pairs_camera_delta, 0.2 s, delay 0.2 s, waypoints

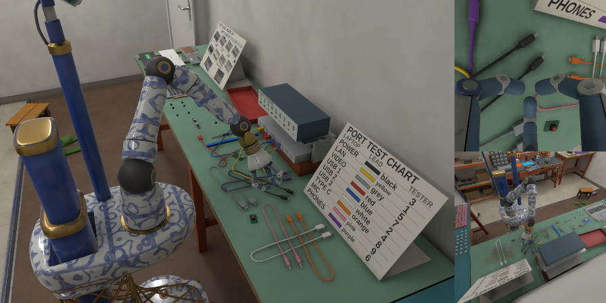R 166 126 1342, 48 85 23, -14 33 -94, 16, tips 0 -16 132, 13 8 132, -14 8 133. Base. Camera 1722, -3 -82 -57

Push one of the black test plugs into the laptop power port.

position x=+30 y=+42 z=+13 rotation rx=+0.1 ry=-3.4 rz=-2.7 grip=+1 thumb thumb_x=+0 thumb_y=+0 thumb_z=+0 index index_x=+0 index_y=+0 index_z=+0 middle middle_x=+0 middle_y=+0 middle_z=+0 | base forward=+0 left=+0 turn_left=+0.0
